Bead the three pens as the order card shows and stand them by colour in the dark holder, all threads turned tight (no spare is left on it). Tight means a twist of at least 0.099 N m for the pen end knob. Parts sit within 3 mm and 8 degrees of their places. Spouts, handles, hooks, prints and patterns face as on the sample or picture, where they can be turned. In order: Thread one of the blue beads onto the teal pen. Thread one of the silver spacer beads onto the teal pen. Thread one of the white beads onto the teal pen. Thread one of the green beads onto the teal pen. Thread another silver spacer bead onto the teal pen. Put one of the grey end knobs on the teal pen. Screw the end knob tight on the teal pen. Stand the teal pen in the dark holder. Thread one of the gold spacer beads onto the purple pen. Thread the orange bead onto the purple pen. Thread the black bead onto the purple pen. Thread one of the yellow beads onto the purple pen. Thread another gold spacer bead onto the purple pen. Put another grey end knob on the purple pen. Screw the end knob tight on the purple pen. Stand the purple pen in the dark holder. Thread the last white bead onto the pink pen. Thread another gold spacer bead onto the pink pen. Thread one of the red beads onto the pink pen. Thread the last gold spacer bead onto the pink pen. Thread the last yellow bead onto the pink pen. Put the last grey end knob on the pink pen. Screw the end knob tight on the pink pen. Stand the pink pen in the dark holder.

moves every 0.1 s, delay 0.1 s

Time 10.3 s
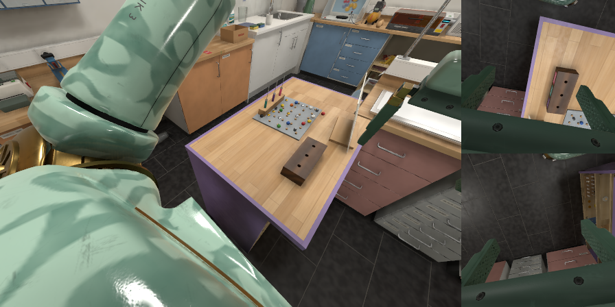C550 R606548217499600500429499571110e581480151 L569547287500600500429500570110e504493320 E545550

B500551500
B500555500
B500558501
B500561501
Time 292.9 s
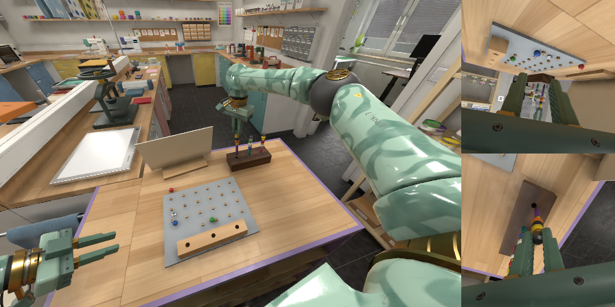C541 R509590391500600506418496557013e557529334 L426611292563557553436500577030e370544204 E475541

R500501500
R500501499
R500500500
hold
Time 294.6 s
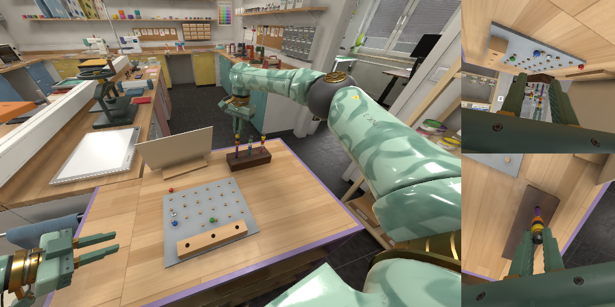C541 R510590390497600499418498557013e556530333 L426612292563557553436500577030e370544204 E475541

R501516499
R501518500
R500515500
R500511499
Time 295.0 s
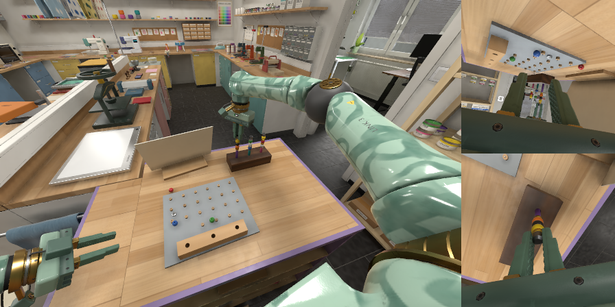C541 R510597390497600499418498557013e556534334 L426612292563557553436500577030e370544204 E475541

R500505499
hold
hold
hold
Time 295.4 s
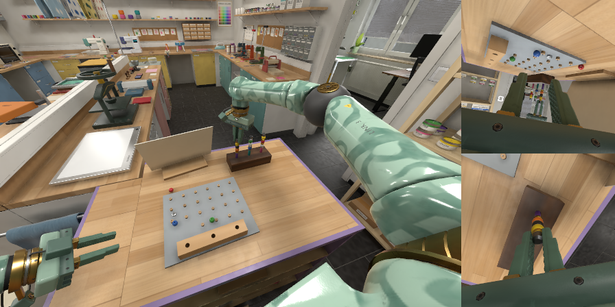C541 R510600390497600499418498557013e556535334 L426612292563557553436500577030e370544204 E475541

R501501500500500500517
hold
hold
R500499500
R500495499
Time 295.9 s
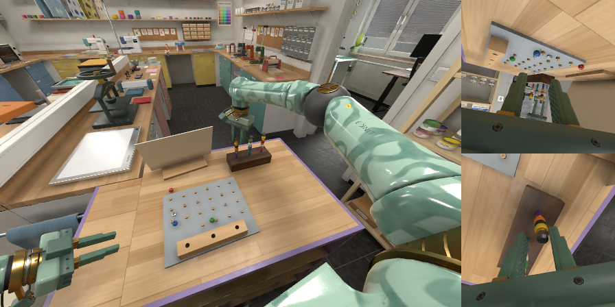C541 R510601390497600499418498557030e556535334 L426612292563557553436500577030e370544204 E475541

R500488499
R500478497
R500468494e506479497
R499464487500500500540
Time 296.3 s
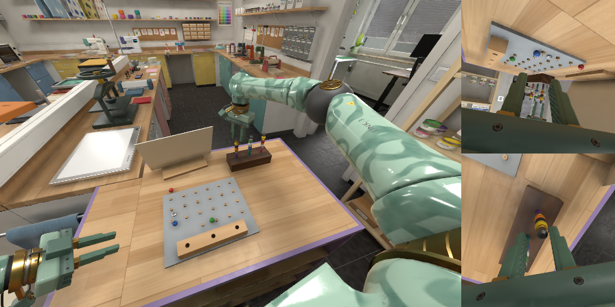C541 R510596390497600499418498557030e557533334 L426612292563557553436500577030e370544204 E475541

R499466480500500500540
R500474479499500500538
R501481484
R500489490
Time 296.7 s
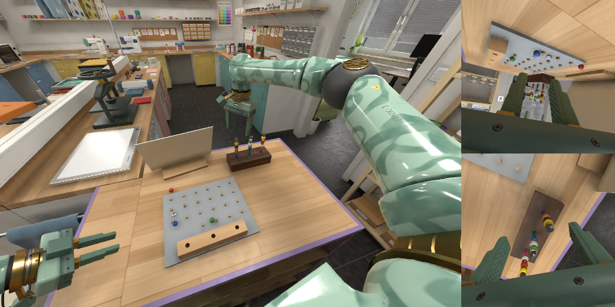C541 R510582383497600499418498557080e563523332 L426612292563557553436500577030e370544204 E475541

R499495495500500500500
hold
hold
hold
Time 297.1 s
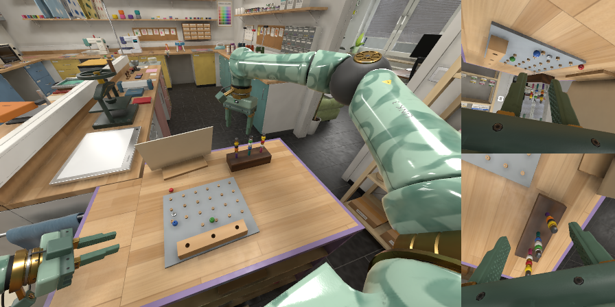C541 R510579380497600499418498557080e564521331 L426612292563557553436500577030e370544204 E475541

R500499506
R500500514500500499460
R500513518500500498460
R499527518500500497460
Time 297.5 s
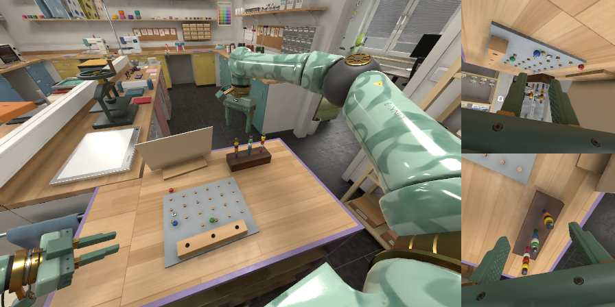C541 R510580384498600499418499557065e561522332 L426612292563557553436500577030e370544204 E475541

R500529516500500498478
R500522512500500499500
R500513507500500499500
R500506503
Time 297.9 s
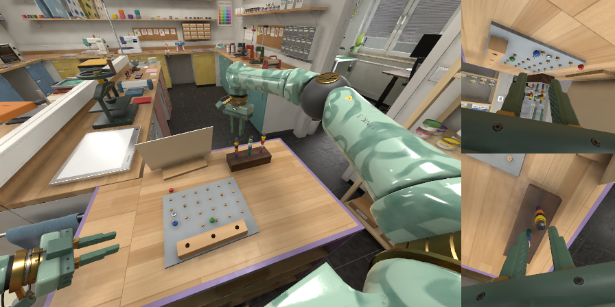C541 R509591390501600498418502557027e553530333 L426612292563557553436500577030e370544204 E475541

hold
hold
hold
R499507499
R499515499
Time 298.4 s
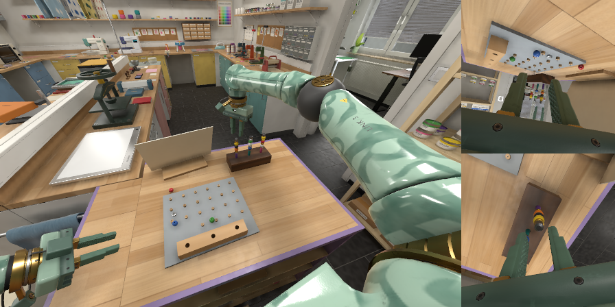C541 R509592391501600498418502557027e551532333 L426612292563557553436500577030e370544204 E475541

R499518499
R500515500
R500509500
R500505499
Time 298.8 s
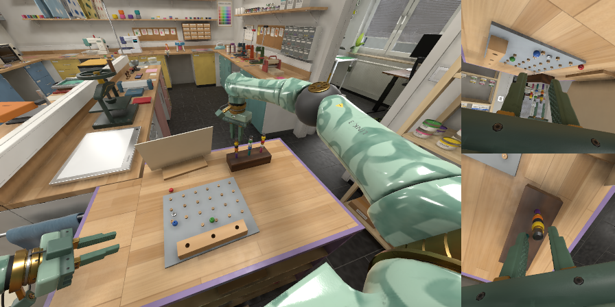C541 R509598391502600498418502557027e551535334 L426612292563557553436500577030e370544204 E475541

hold
hold
hold
R500499500500500500472
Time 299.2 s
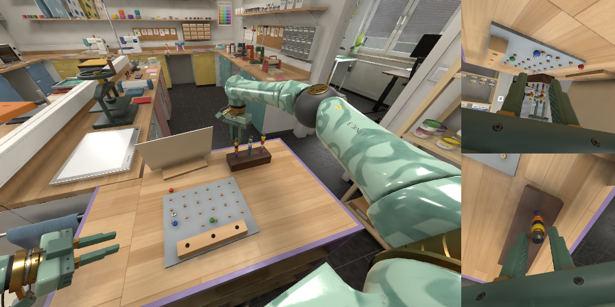C541 R509600391501600498418502557027e551536334 L426612292563557553436500577030e370544204 E475541

hold
hold
hold
R501499499501500500500
R501499498501500501500
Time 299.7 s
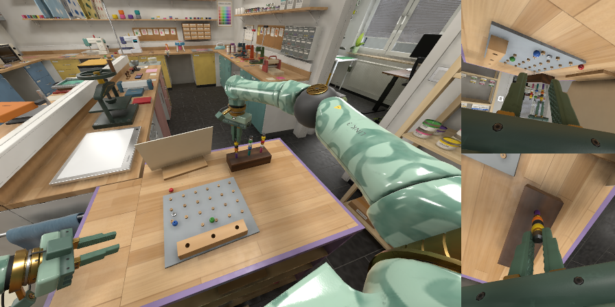C541 R509600391502600498418502557013e550536334 L426612292563557553436500577030e370544204 E475541

R502498499501500502500
R502498499501500502500
R501498499501500501500
R500499499
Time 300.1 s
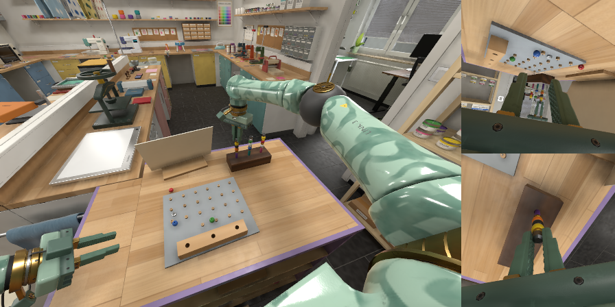C541 R509599390500600500418500557013e554535334 L426612292563557553436500577030e370544204 E475541

hold
hold
R501501500
R501501499500500501500
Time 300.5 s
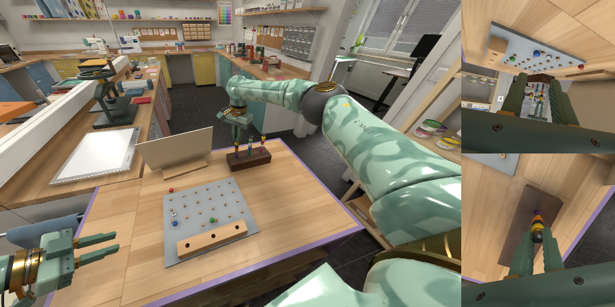C541 R509599390500600500418500557013e554535334 L426612292563557553436500577030e370544204 E475541

R501501499
hold
hold
R500500500501500500517
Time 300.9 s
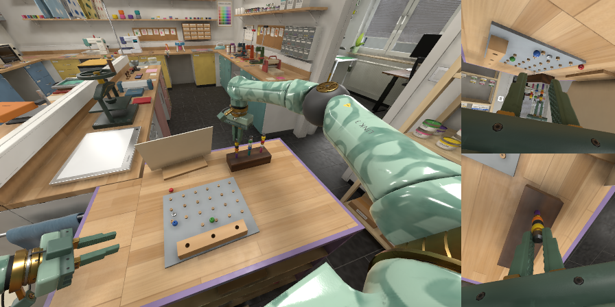C541 R510600390499600500418499557013e555535334 L426612292563557553436500577030e370544204 E475541

hold
R500500500500500500500
hold
R500495499
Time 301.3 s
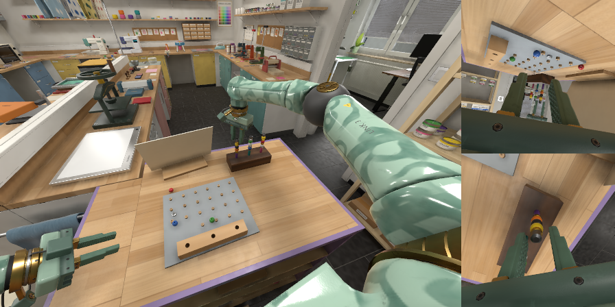C541 R509600390499600501418499557030e555535334 L426612292563557553436500577030e370544204 E475541

R501488499
R501478498e502484498
R500468494
R499464487500500500540 L500500499
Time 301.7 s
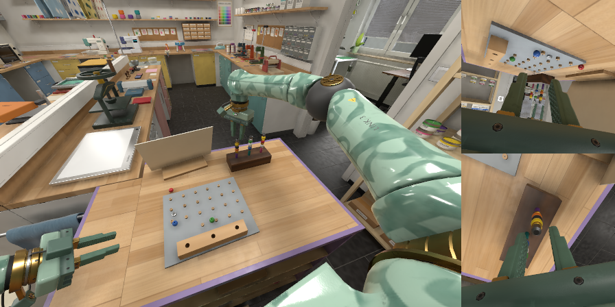C541 R510593390499600501418498557030e556531333 L426612292563557553436500577030e370544204 E475541

R499466480500500500540
R500473479500500500540
R500481483500500500511
R500489490499500500500
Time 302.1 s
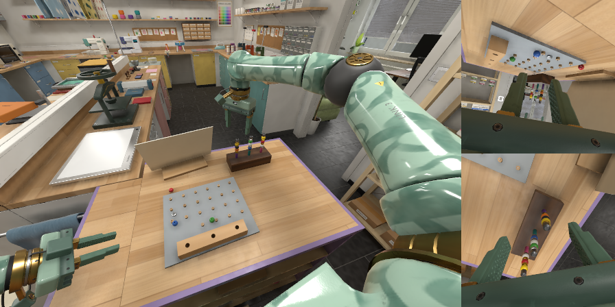C541 R509580382499600502418498557080e562522332 L426612292563557553436500577030e370544204 E475541

R500496496
hold
hold
hold
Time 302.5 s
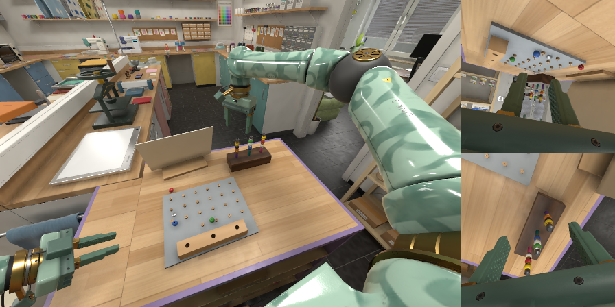C541 R509579380499600501418499557080e564520331 L426612292563557553436500577030e370544204 E475541

hold
hold
hold
hold
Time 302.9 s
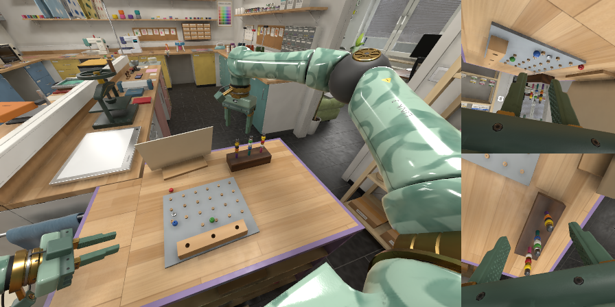C541 R509579380499600501418499557080e563520331 L426612292563557553436500577030e370544204 E475541

hold
hold
hold
hold
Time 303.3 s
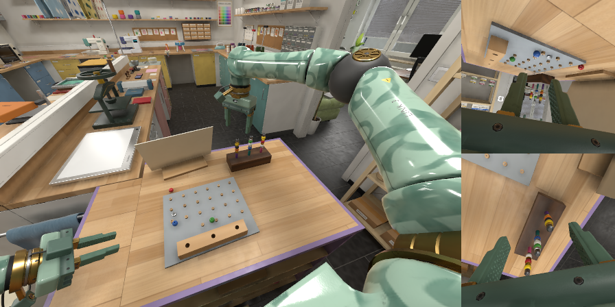C541 R509579380499600501418499557080e563520331 L426612292563557553436500577030e370544204 E475541

done
